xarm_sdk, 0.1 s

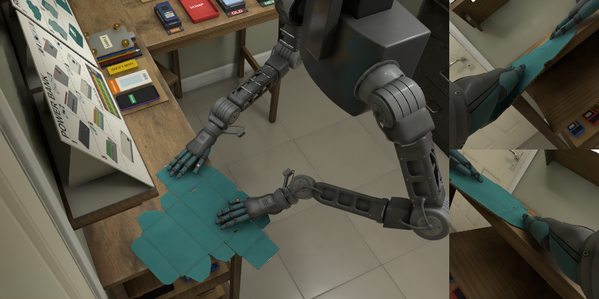R 448 -97 752, 35 14 -93, 86 34 38, 30, tips 55 103 75, 27 143 97, 5 154 101, -17 145 98. L 384 151 753, 36 -6 -93, -92 16 -37, 30, tips 55 -104 74, 26 -143 97, 4 -154 101, -18 -145 98. Base. Camera 769 796 2110, -26 -54 -80, -90 43 0
right.set_servo_cartesian([448.5, -96.7, 752.2, 157.9, 0.0, 111.7])
right.set_gripper_position(266)
right.move_thumb(55.4, 103.4, 74.8)
right.move_index(27.2, 143.4, 97.0)
right.move_middle(4.6, 153.6, 101.5)
right.move_ring(-17.4, 144.8, 97.8)
left.set_servo_cartesian([384.2, 150.6, 753.1, -158.5, 0.3, -99.6])
left.set_gripper_position(262)
left.move_thumb(55.1, -103.9, 74.2)
left.move_index(26.2, -143.2, 96.9)
left.move_middle(4.2, -153.6, 101.4)
left.move_ring(-17.7, -144.9, 97.6)
base.move(0.0, 0.0, 0.0)

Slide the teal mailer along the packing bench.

right.set_servo_cartesian([444.8, -95.4, 746.8, 159.7, -0.1, 112.1])
right.set_gripper_position(237)
right.move_thumb(55.2, 103.5, 74.9)
right.move_index(28.1, 142.1, 98.4)
right.move_middle(6.0, 148.6, 107.0)
right.move_ring(-16.6, 143.3, 99.5)
left.set_servo_cartesian([382.0, 153.4, 750.0, -159.6, 0.2, -99.3])
left.set_gripper_position(233)
left.move_index(25.8, -141.1, 99.1)
left.move_middle(3.2, -149.8, 105.8)
left.move_ring(-17.7, -143.4, 99.4)
base.move(0.0, 0.1, 0.0)
